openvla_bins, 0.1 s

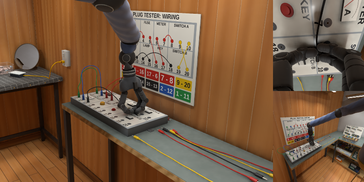R -12 103 1350, 11 97 21, 84 -21 50, 1, tips 0 -14 158, 15 6 159, -15 12 160. Base. Camera 546, 1 -95 -30

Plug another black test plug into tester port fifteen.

128 128 128 128 128 128 0 128 128 128 128 128 128 128 128 128 128 128 128
